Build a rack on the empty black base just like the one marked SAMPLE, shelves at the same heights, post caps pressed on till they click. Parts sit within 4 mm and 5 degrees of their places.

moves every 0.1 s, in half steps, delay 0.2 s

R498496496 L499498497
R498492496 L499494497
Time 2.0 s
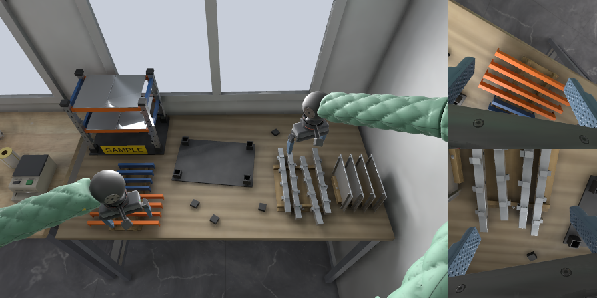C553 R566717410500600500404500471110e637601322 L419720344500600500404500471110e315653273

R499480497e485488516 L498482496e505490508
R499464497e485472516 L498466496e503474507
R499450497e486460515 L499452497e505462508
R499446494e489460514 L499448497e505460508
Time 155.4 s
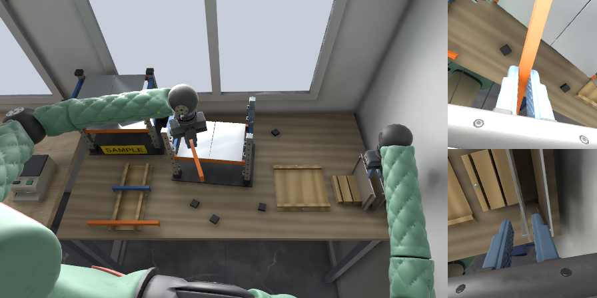C553 R628730387509600500600491499024e601699264 L468701407500600499593500537012e344664395

L532476558501462498500e545462519
L526476559501462498500e543446522
L525472561500460500500
L523476562500460500500
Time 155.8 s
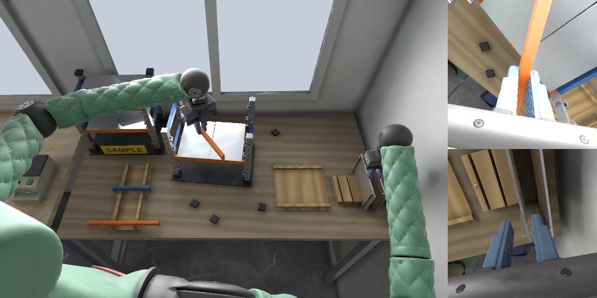C553 R628730387509600500600491499024e601699264 L476696420500600500579500562012e351657399

L522476563503462499500
L517478563503462499500
L513476565500462500500
L512474567500462500500
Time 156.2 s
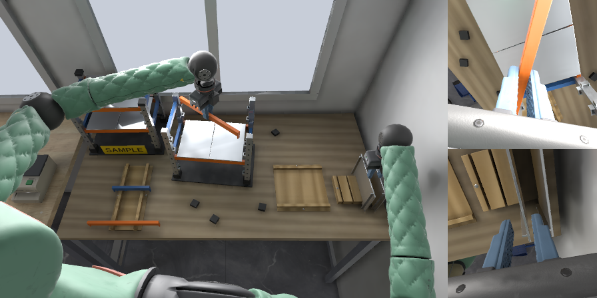C553 R628730387509600500600491499024e601699264 L481692433499600500558500582012e359654400

L512478564503462499500
L510486559503464499500
L507502545501474498500
L504518531501482498500
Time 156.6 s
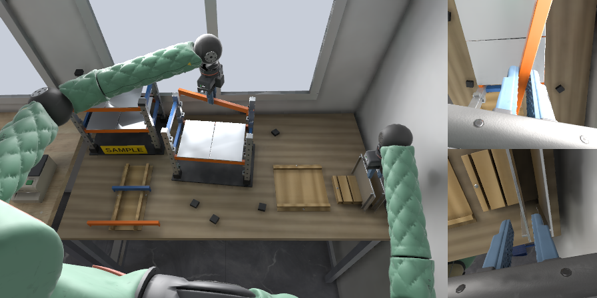C553 R628730387509600500600491499024e601699264 L484689447499600500533500594012e366651401

L500536514500490500500
L495546504
L493538500502498501500
L494526498503498499500
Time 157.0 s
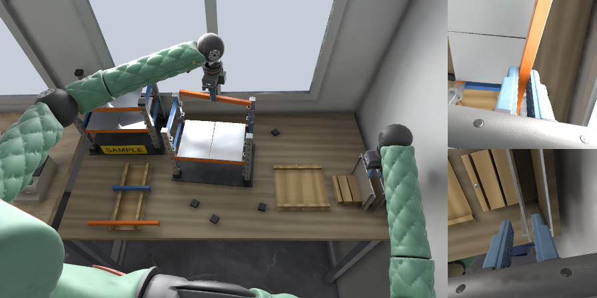C553 R628730387509600500600491499024e601699264 L485696452499600499524501597012e369654401

L497510498
hold
hold
hold
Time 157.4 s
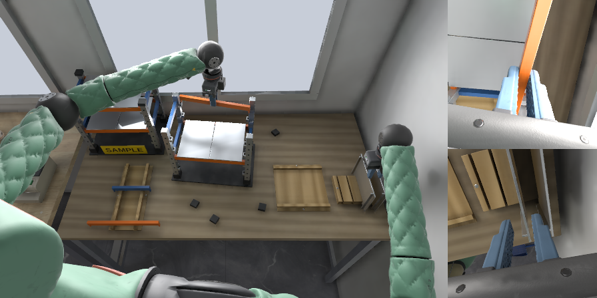C553 R628730387509600500600491499024e601699263 L484700452500600500524500597012e368656400

hold
L497494498
L495494497
hold
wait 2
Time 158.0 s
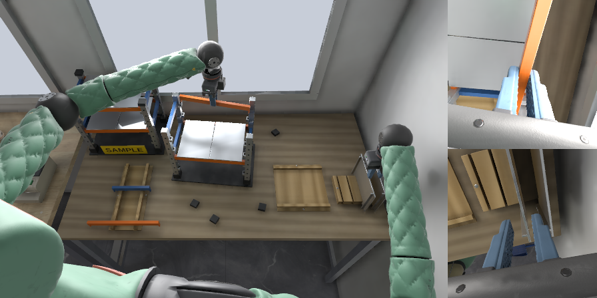C553 R628730387509600500600491499024e601699264 L484700452500600500524500597012e368656400

L491496504498494499500
L482496510498490499500
L483496508498492499500
L491496504500494500500
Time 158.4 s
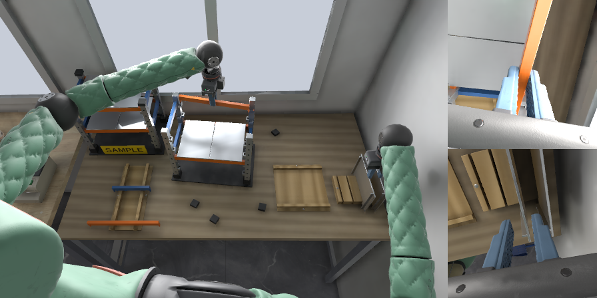C553 R628730387509600500600491499024e601699264 L483700454500600500520500598012e367656400

L497496505502494501500
L500496507500490500500
L502496508500490500500
L503496507500492500500
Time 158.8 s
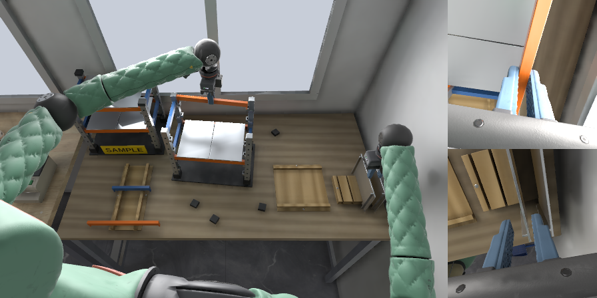C553 R628730387509600500600491499024e601699263 L482700455500600499515501599012e367656400

L505498503
L506500499
L502506497
L498514496
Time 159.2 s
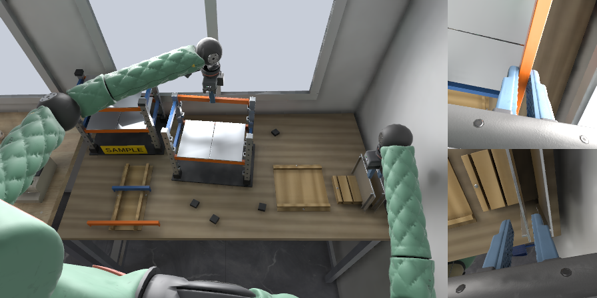C553 R628730387509600500600491499024e601699264 L484700457500600499511501599012e369656400

L497520498
L497520498
hold
L497500498
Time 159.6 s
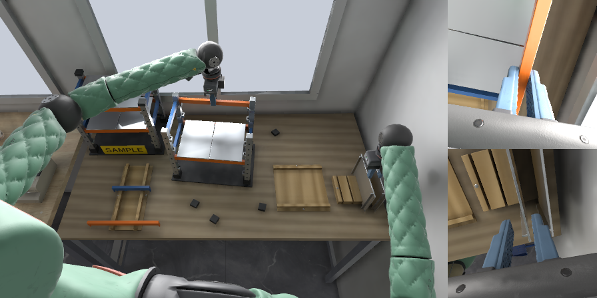C553 R628730387509600500600491499024e601699264 L484705456500600499511501599012e369658400

hold
hold
L498498499500500500510
L498498499500500500508
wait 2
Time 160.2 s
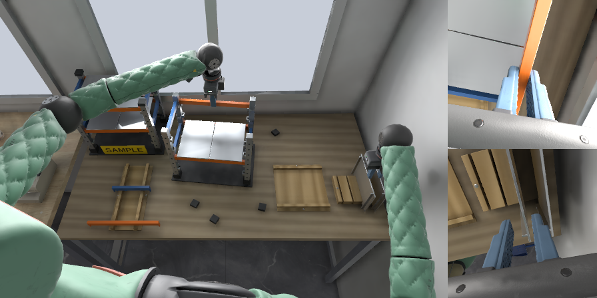C553 R628730387509600500600491499024e601699264 L484705457500600499511501599015e369658400

L498490496
L498478496
L490466496500502500500
L480458494500508500500
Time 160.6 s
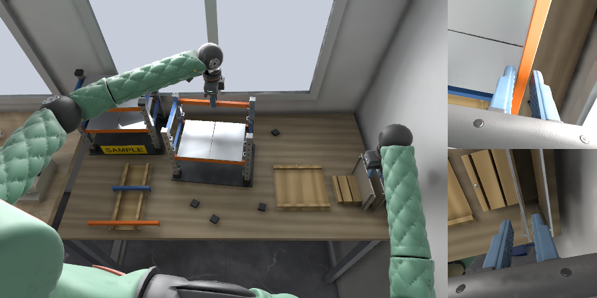C553 R628730387509600500600491499024e601699264 L484704457500600499511501599020e369657400

L463458491500516500500
L447464486500526500500
L435472480500532500500
L428478476500536500500
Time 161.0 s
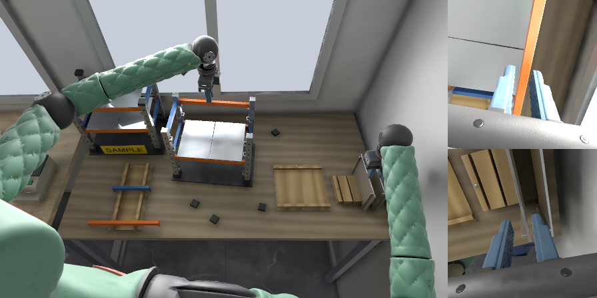C553 R628730387509600500600491500024e601699264 L477696455500600500523500597020e362654401

L427482470500540500513
L426484467498540499500
L430486465498540499500
L430488465500540500500
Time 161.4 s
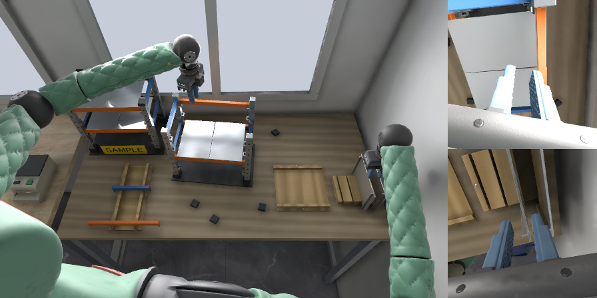C553 R628730387509600500600491499024e601699263 L462692450500600500549500587027e346652399

L428488464500540500500
L426488463499540502500
L426490463499538502500
L429490462500538500500
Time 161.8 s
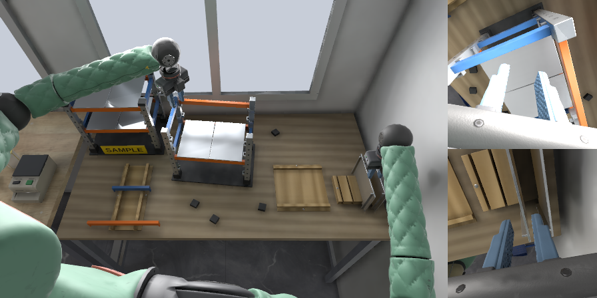C553 R628730387509600500600491499024e601699264 L447690443500600500572500569033e330651395

L429492462498540499500
L429492460497540501500
L431496459499540502500
L433502456500540500500
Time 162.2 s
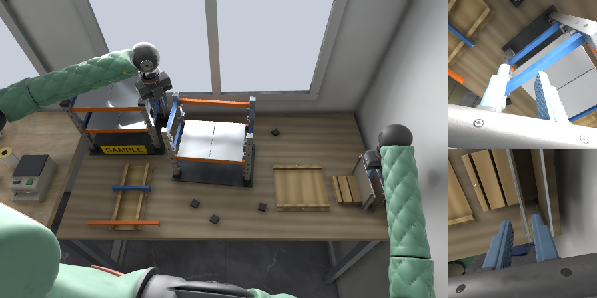C553 R628730387509600500600491499024e601699264 L433689435500600500589500546033e315649390

L436506455500538500500
L436510452498538499500
L439514450498540499500
L440520448500540500500
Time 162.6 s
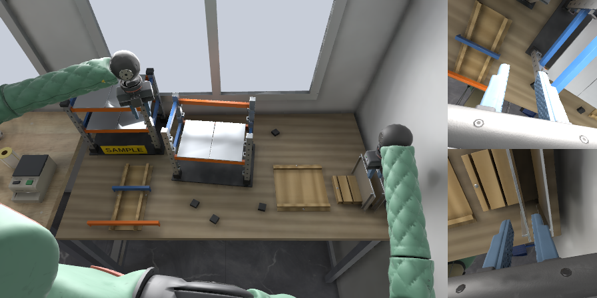C553 R628730387509600500600491499024e601699264 L419691426500600500598500519033e301649382

L446524447500540500500
L449528446499540502500
L453532447499540502500
L456538446500540500500
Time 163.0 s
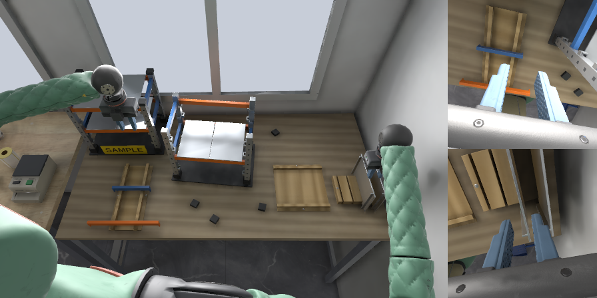C553 R628730387509600500600491499024e601699264 L408696415500600500599500489033e289650374

L460542444500538500500
L464542444498538499500
L464546444498540499500
L468546446500538500500
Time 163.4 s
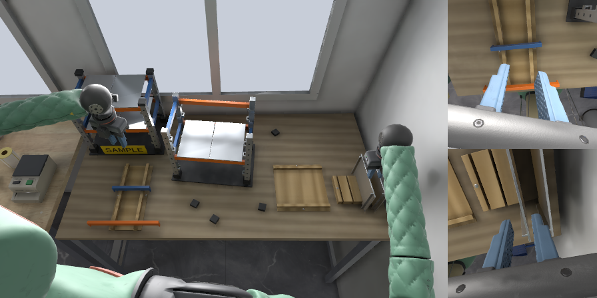C553 R628730387509600500600491499024e601699264 L400705404500600500592500461033e279652365

L470546446500538500500e477506473
L473548445500540500500
L473550445500540500500
L474552443500540500500
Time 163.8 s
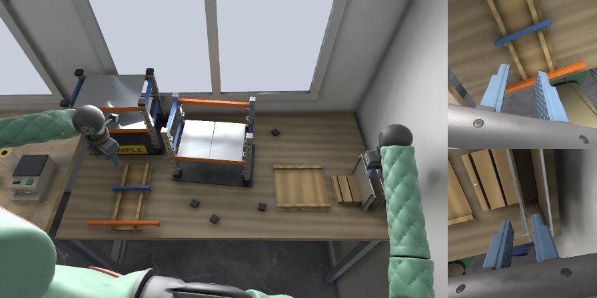C553 R628730387509600500600491499024e601699264 L394715393500600500577501436033e272653358

L473552445500540500500
L475552446500538500500
L478552446500540500500
L478552446500540500500
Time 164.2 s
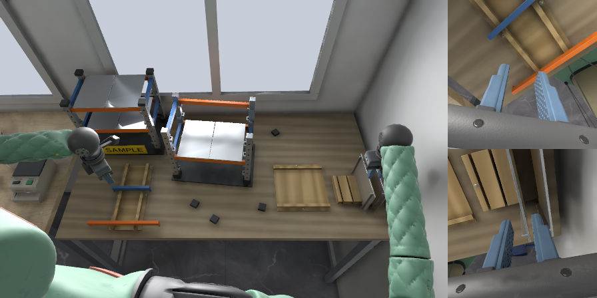C553 R628730387509600500600491499024e601699264 L389727382499600500555501417033e267656351

L478552446498540499500
L479552447498538499500e488508481
L477552447500538500500e488506481
L477550450500538500500e490508482
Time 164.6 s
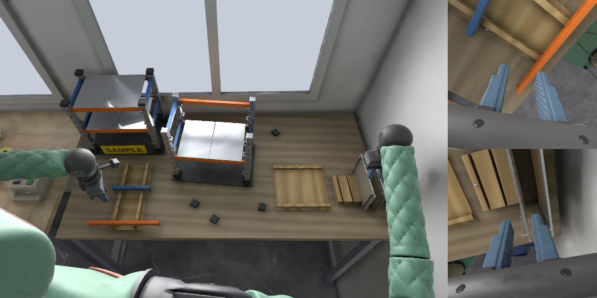C553 R628730387509600500600491499024e601699264 L384739370500600500528500404033e263658345

L481546452500536500500e491508485
L484536462500528500500
L488524474501518498500
L492510486500508500500
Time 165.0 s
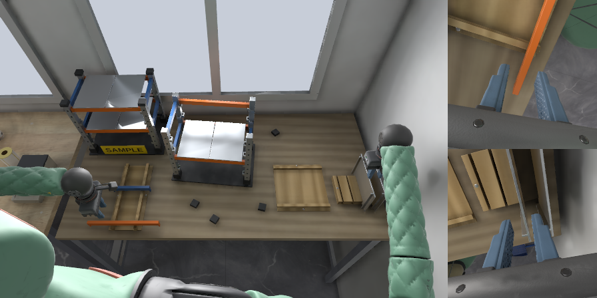C553 R628730387509600500600491499024e601699264 L380748361500600500503500400033e261659341

hold
hold
hold
L498498499
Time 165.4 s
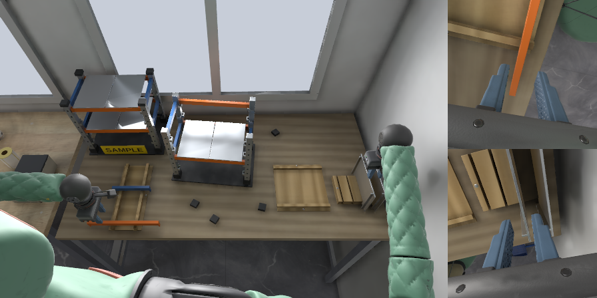C553 R628730387509600500600491499024e601699264 L380750360499600500499500400033e260660340

hold
L498500499
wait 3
L520512498
L543528499
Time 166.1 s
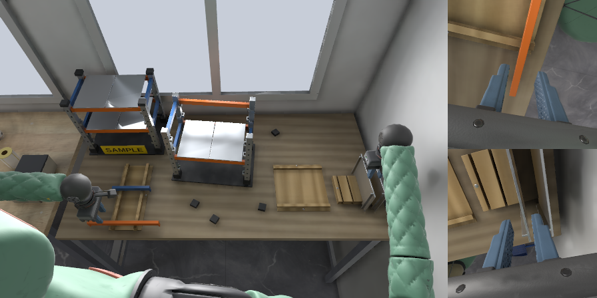C553 R628730387509600500600491499024e601699264 L380750360499600500500500400033e261660340

L560540498501502498500
L564544500
L546544498
L524542499
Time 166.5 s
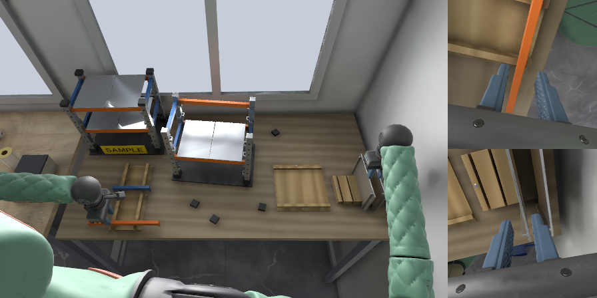C553 R628730387509600500600491499024e601699264 L390757360500600500499500400033e270670348

L507536497e519516512
L500530496
L497516498
L498506499498500499500
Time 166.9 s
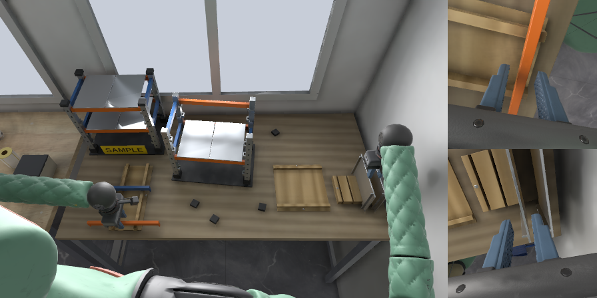C553 R628730387509600500600491499024e601699264 L395766360500600501499501400033e275674350

L498500499
hold
L498498499500500500468
hold
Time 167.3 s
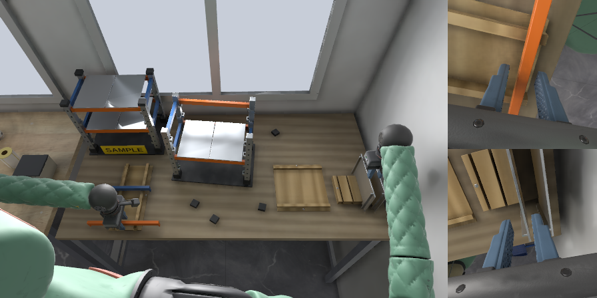C553 R628730387509600500600491499024e601699264 L395767360500600500499500400033e275675350

hold
L497498498
L497496498
L497484498
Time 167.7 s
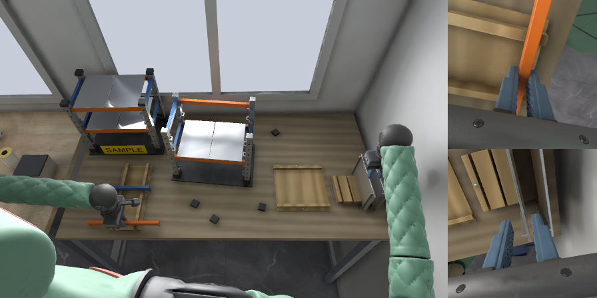C553 R628730387509600500600491499024e601699264 L395767360500600500499500400012e275675350

L498470499
L502456501
L510448504
L524444515
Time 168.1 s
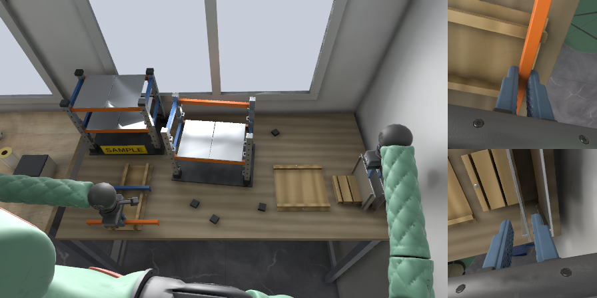C553 R628730387509600500600491499024e601699264 L395764360500600500499500400012e274673350

L542444531
L560448543
L573448553e569496570
L578448556e574494573
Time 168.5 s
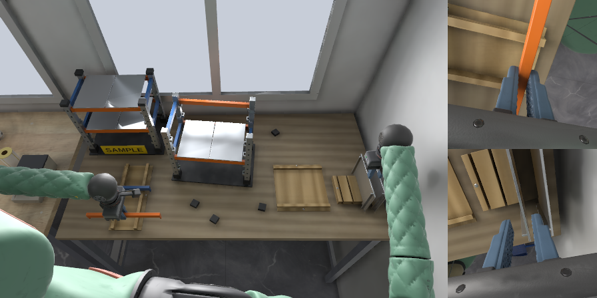C553 R628730387509600500600491499024e601699264 L402752365500600500499500400012e280671358

L581444558e580492572
L579444555
L578442549
L579438547
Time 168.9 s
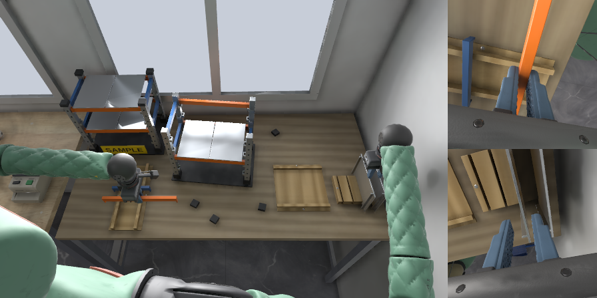C553 R628730387509600500600491499024e601699264 L419742377500600499499499400012e296670372

L577436544503500499500
L577428539
L575424535
L575422535
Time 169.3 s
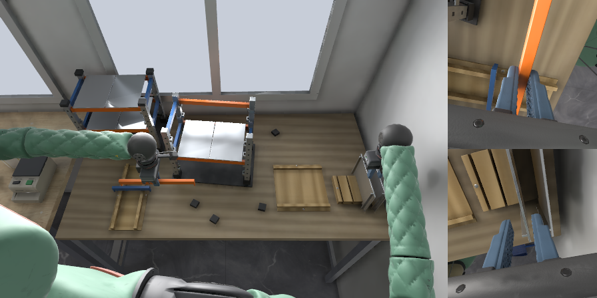C553 R628730387509600500600491499024e601699264 L436729387500600500499500400012e312667383

L573420534
L573420534
L569420537
L570420539
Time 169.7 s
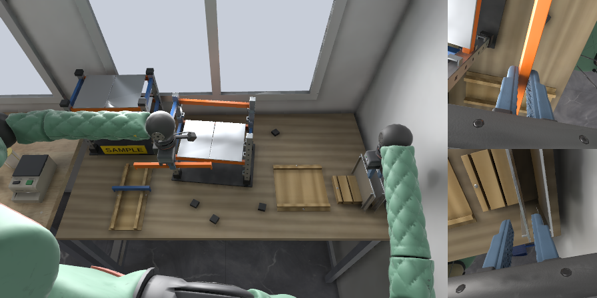C553 R628730387509600500600491499024e601699264 L452713395500600500499500400012e327660392

L568420538
L566424537
L559438535
L545464526
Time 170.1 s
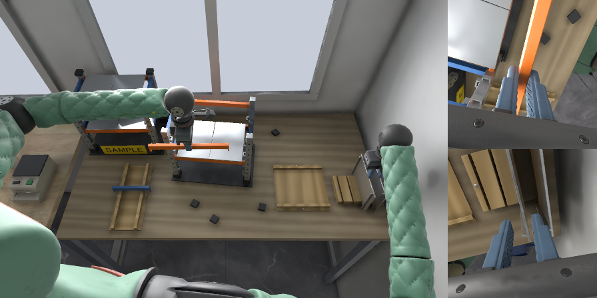C553 R628730387509600500600491499024e601699264 L467697403500600500499500400012e343652398

L529494518
L514524509501502498500
L505540503
L501538498
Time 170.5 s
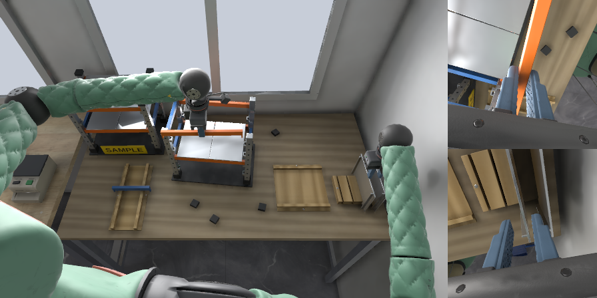C553 R628730387509600500600491499024e601699264 L477692409500600500499500400012e350650400

L501524498500502500500
L501510498
hold
hold
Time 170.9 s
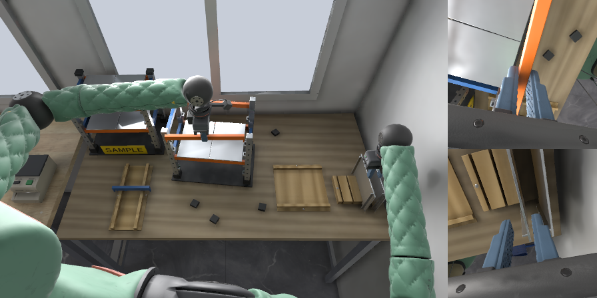C553 R628730387509600500600491499024e601699264 L477700409501600500497500400012e351653400

hold
hold
hold
hold
L497496498
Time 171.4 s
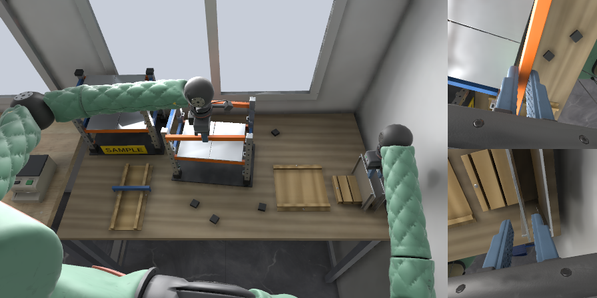C553 R628730387509600500600491499024e601699264 L478700409500600500497500400012e351653400

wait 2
L506496494
L513496494499500502500
L512496496
L504496500500502500500
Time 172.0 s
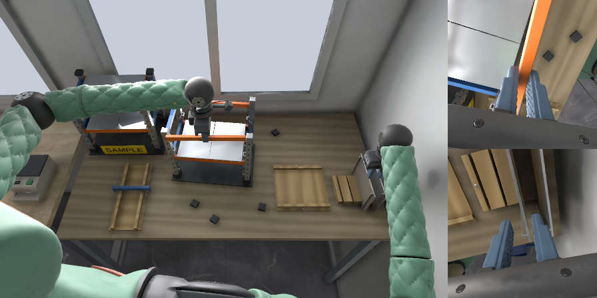C553 R628730387509600500600491499024e601699264 L479700409500600500497500400012e353653400

L500496504501506498500
L496496510500510500500
L495496508500510500500
L493496507500508500500
